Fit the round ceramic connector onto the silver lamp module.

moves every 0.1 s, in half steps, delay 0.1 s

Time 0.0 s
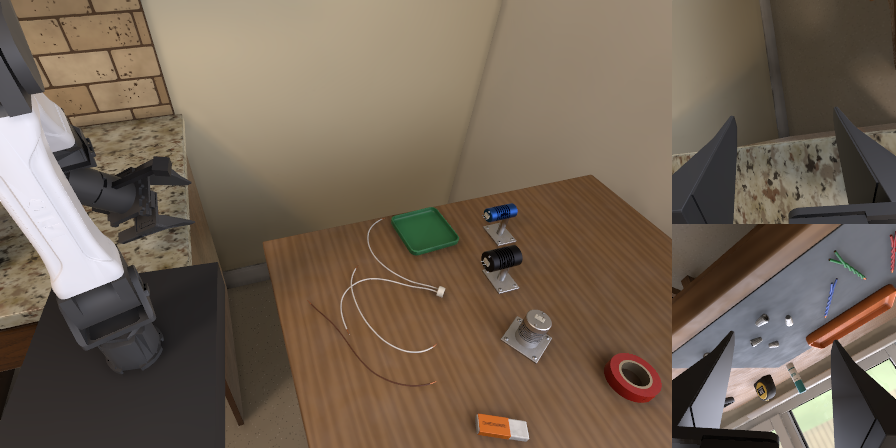C544 R531616174568570522525450583075 L437617379546573551519548414075

hold
L508496500504508504500
L524488501512522508500
L541484500519538515500
L555484500523552519497
L562484498526560522500
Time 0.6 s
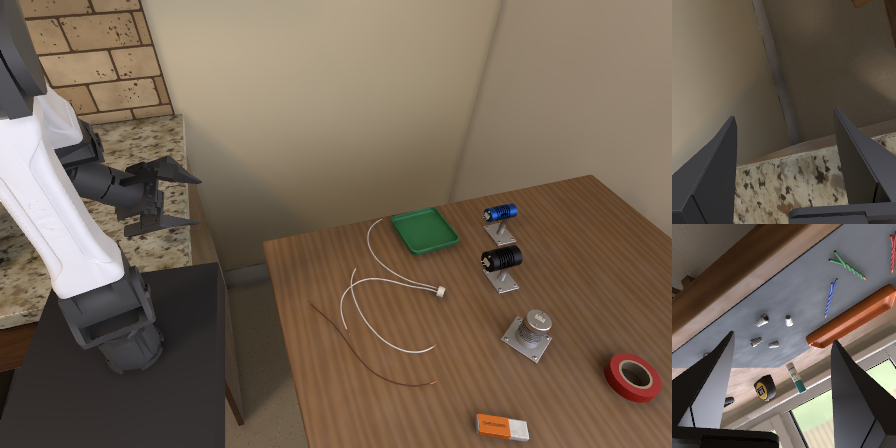C544 R531616174568570522525450583075 L444616379551572547496556417074

L568484498527562523500
L569484497527562523500
L571486495527562523500
L569490494527564521500
L569496491526562516497
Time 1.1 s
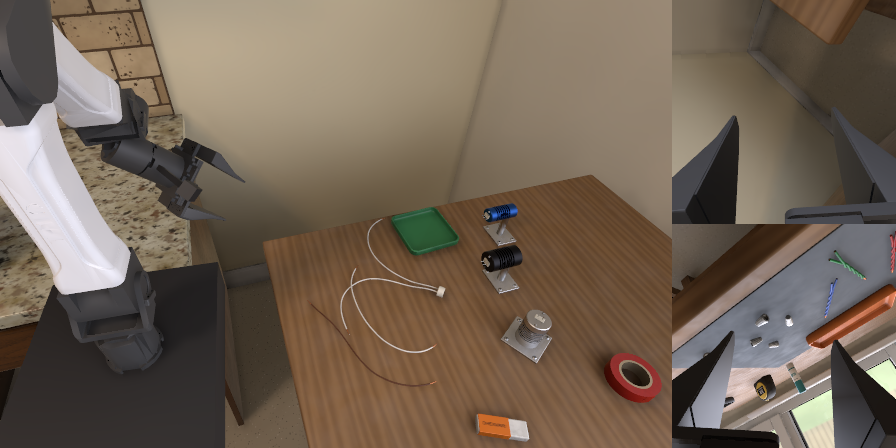C544 R531616174568570522525450583075 L461614377559573533447566447072

L569500488526562514500
L572502486527562512500
L572500486529562513500
L572498486530562515500
L575498485531564513500
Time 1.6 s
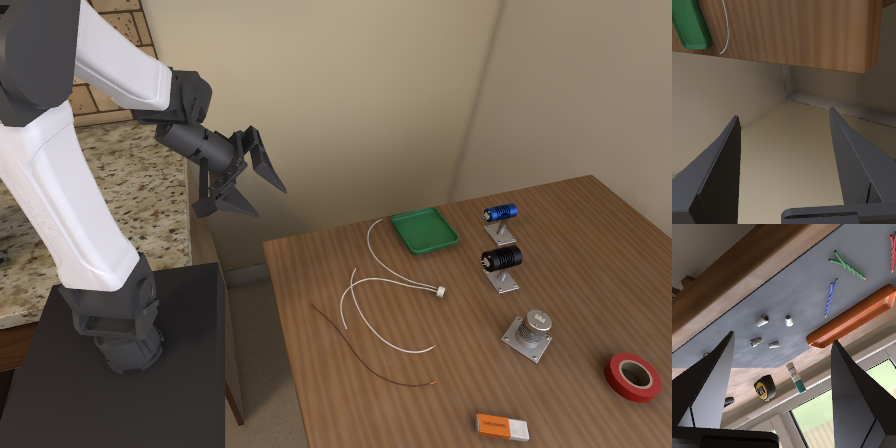C544 R531616174568570522525450583075 L479613374565574518425566498069

L575500483531564511497
L575502483531562508500
L576504484534562505500
L577506483533562503500
L579506478531564502500
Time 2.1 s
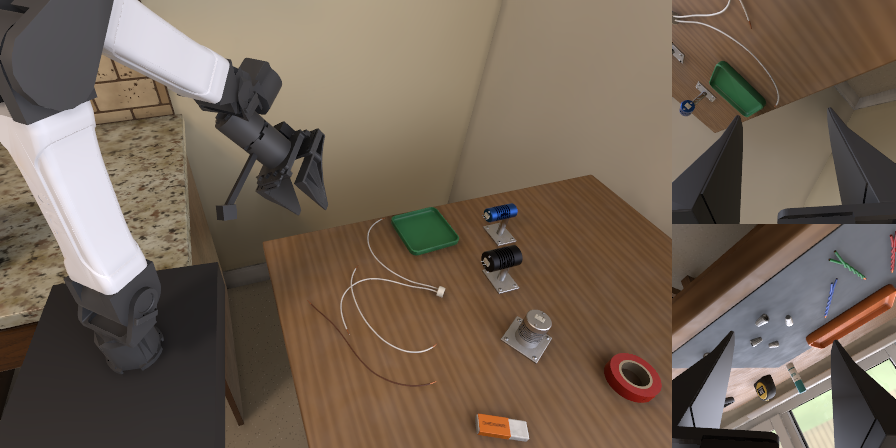C544 R531616174568570522525450583075 L497613369567575503436555553066

L579504475531564502500
L577504474531562502497
L577506471533562501500
L576510470532564498500
L577512466532564495500
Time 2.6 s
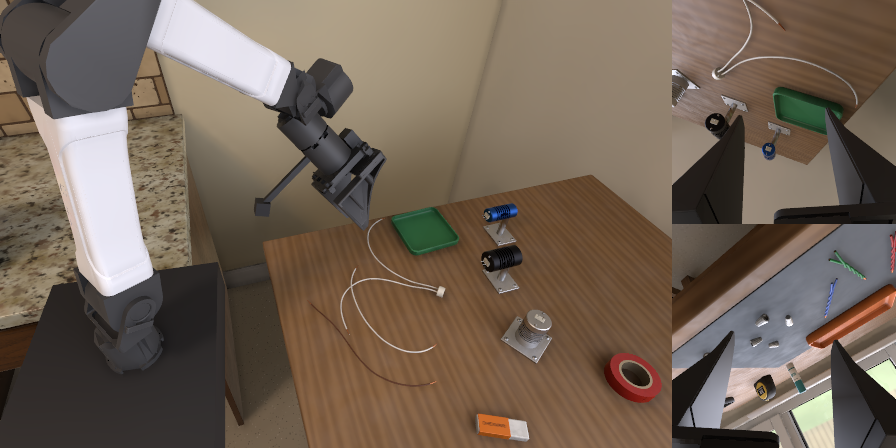C544 R531616174568570522525450583075 L516614363565575488476535590063

L581512464531562491500
L581512461531564491500
L575514461530564492496
L571516460530562492500
L570518459528558494490
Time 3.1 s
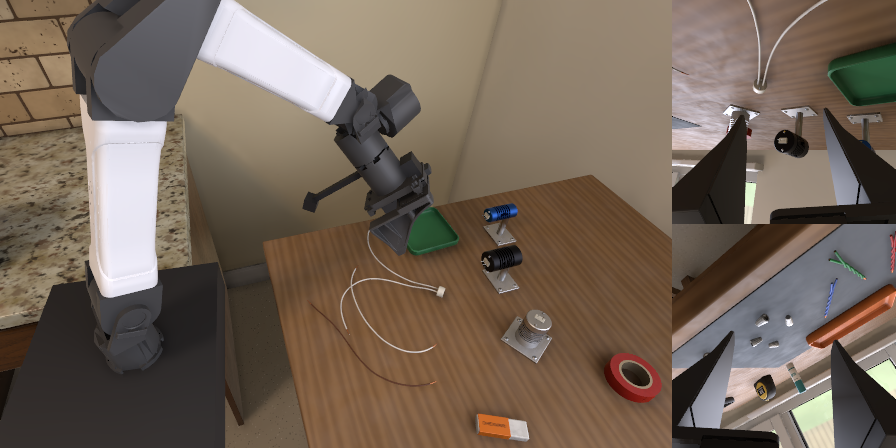C544 R531616174568570522525450583075 L534617354560575474528511595059

L564524465522544494500
L555532475514524497500
L535530484
L520518494503502500500
L511506500
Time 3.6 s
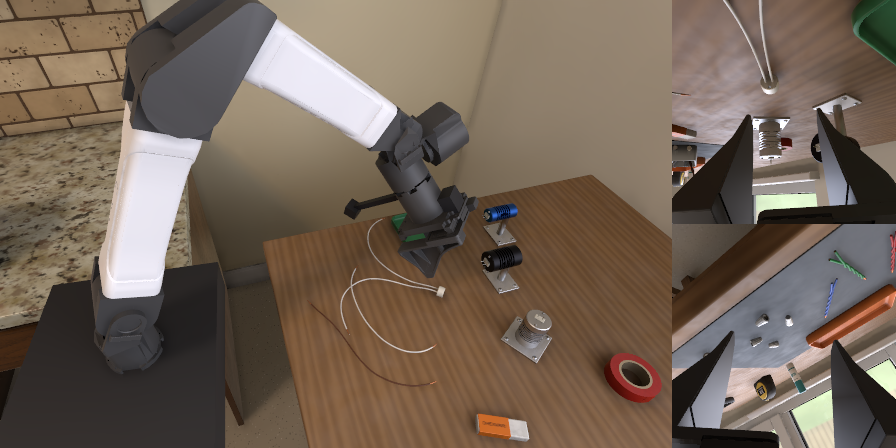C544 R531616174568570522525450583075 L544622348556577470547501588050

hold
L507504504501500499493
L507516496500500497500
L508538480497500494493
L505552469494498492500
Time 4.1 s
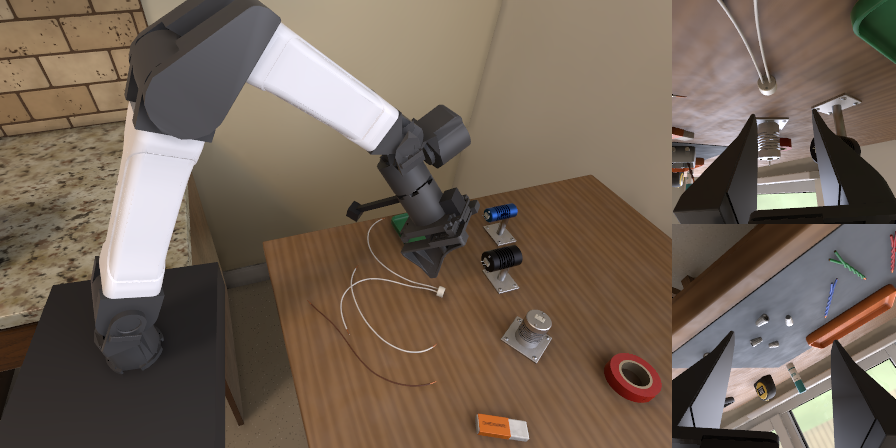C544 R531616174568570522525450583075 L545624347559575470547499588036

L502556463493498493500
L502548472
L504538484499500499500
L503528491
L498520493499500501497
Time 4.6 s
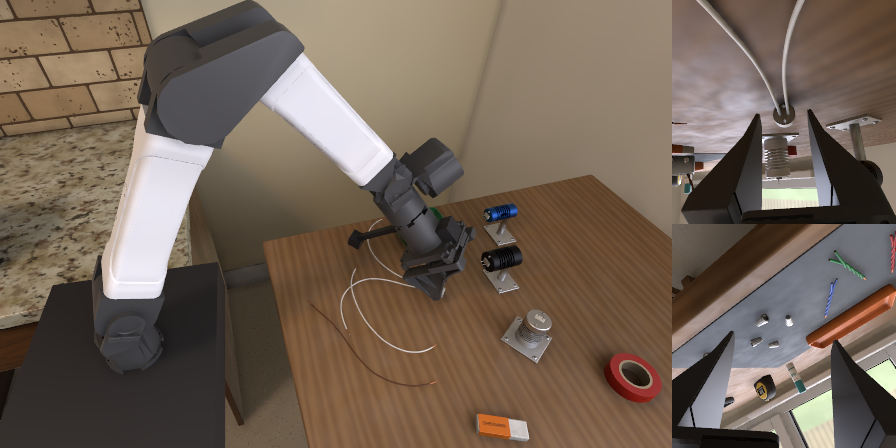C544 R531616174568570522525450583075 L546632343562572469546498589036

L496514493499500501497
L496512493
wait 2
L504504496497500500500
L511500497
L513498495499500499500
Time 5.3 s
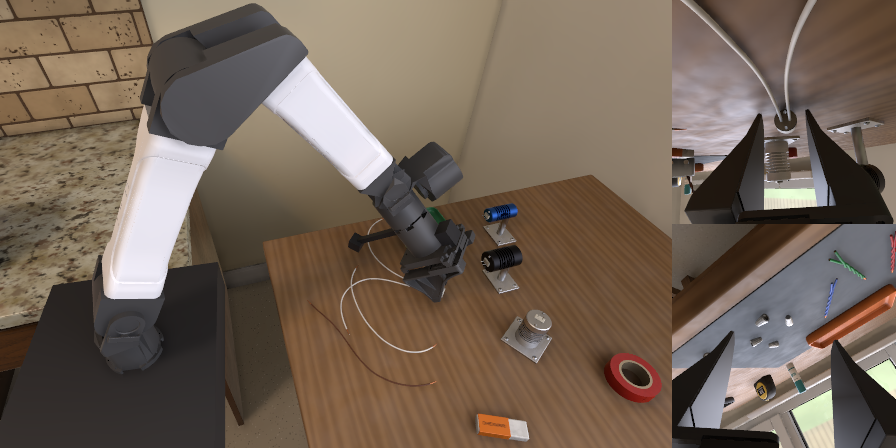C544 R531616174568570522525450583075 L547633342563572469546498589033

hold
hold
hold
L506502500499502499467
hold
L506500497
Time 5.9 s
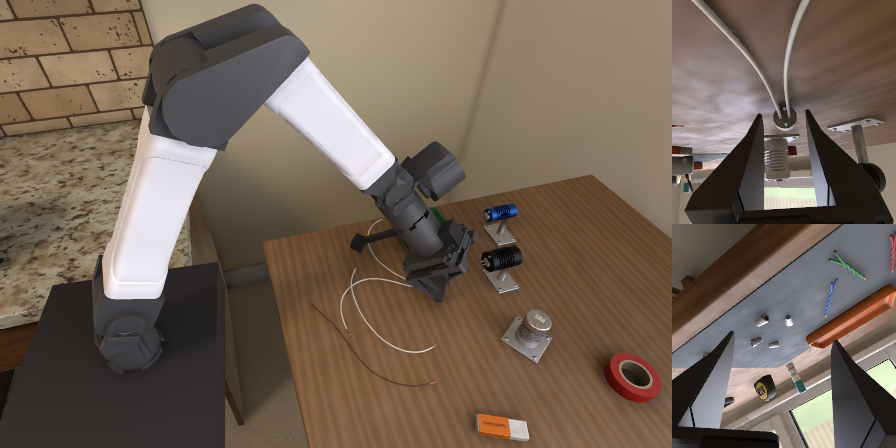C544 R531616174568570522525450583075 L547633342563571469546498589017

hold
L503502500500500500500
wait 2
L504480501507502510500
L504462504515504519500
L502466504522512532500
L494482503526520539500
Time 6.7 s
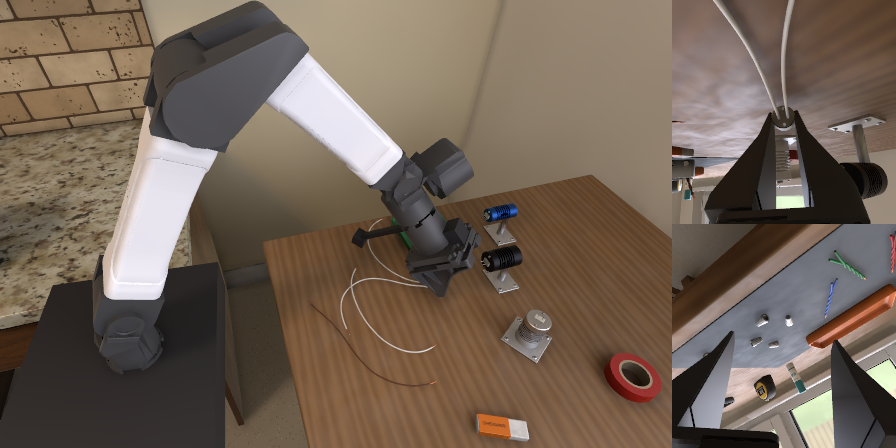C544 R531616174568570522525450583075 L547630342555579472548498588016

L494492503531526543500
L493498502531526546500
L490502502532524544500
L489504500534522543500
L489506500536520543500
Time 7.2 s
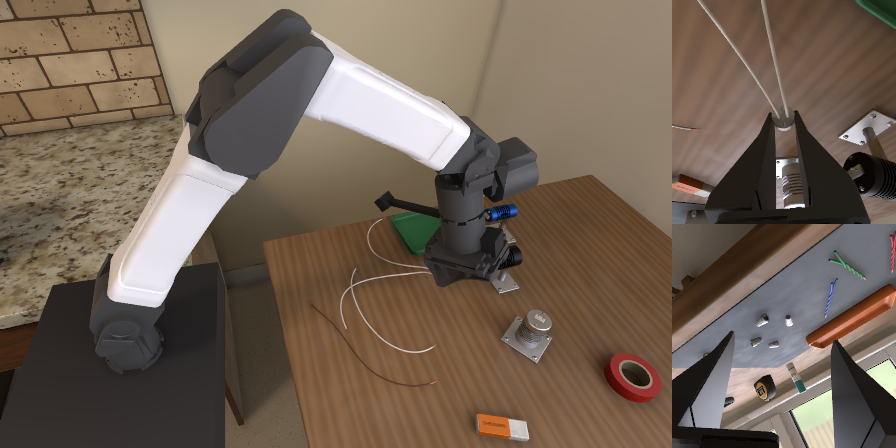C544 R531616174568570522525450583075 L546627343519597487564497577016

L493508502538518542500
L493510502539518540500
L494512503541518539500
L494510503542518540500
L490510504542516540500
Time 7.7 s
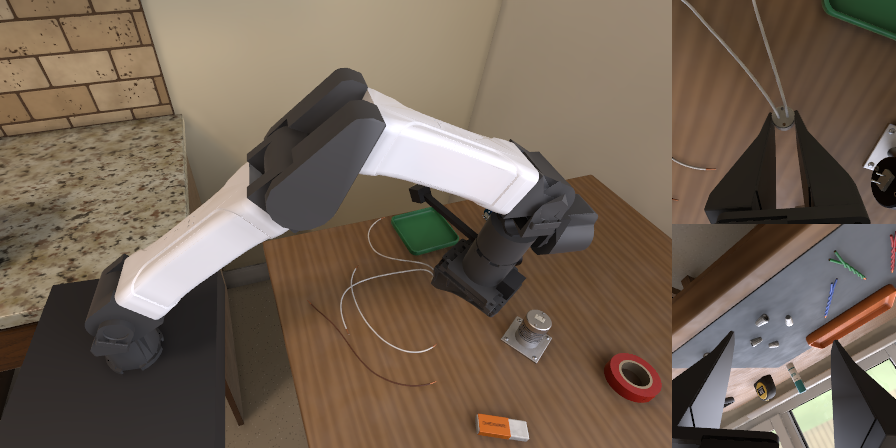C544 R531616174568570522525450583075 L544628344486597519576498565016

L475514512540512536500
L458520518536506532500
L462514519529502522500
L472506520519500512500
L483504512
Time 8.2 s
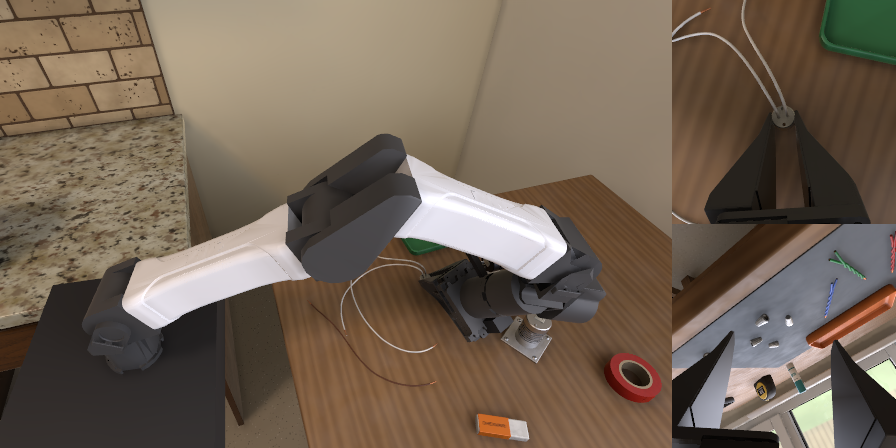C544 R531616174568570522525450583075 L538630348467582546580499560016

hold
L497498503503500500500
hold
L497496506
hold
